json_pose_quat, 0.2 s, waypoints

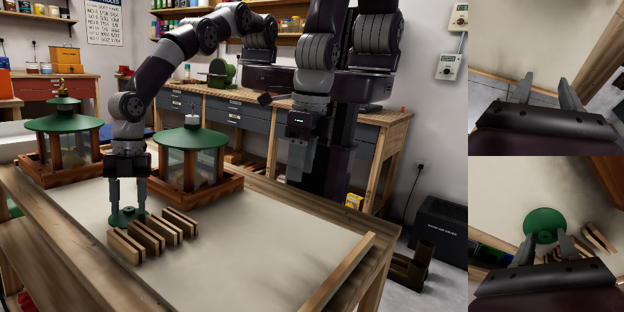R 618 -98 843, 13 15 -98, -77 64 0, 45. L 413 202 971, 0 0 -100, -99 -16 0, 52. Base. Camera 936 459 1175, -73 -61 -31, -65 76 7
{"right": {"position": [0.618, -0.098, 0.843], "rotation": [0.090, -0.423, 0.901, 0.043], "gripper": 0.045}, "left": {"position": [0.413, 0.202, 0.971], "rotation": [0.001, 0.761, -0.648, 0.001], "gripper": 0.052}, "base": [0.000, 0.000, 0.000]}

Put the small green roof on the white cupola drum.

{"right": {"rotation": [0.092, -0.423, 0.900, 0.042]}, "left": {"position": [0.413, 0.201, 0.971], "rotation": [0.000, 0.761, -0.648, 0.001]}}
